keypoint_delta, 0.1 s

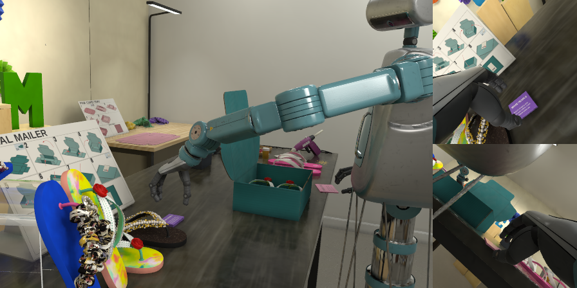R 499 414 1416, -81 59 6, -58 -81 5, 29, tips 15 24 124, 21 68 125, 4 69 125. L -112 366 1054, 1 100 0, 93 0 -36, 70, tips 15 -4 124, 21 -90 126, 4 -89 125. Base. Camera 1337, 1 19 98, 100 -4 0

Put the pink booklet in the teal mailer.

R498524501481483498486468496t500500499i500500500m500500500 L500500500t500500500i500500500m500500500
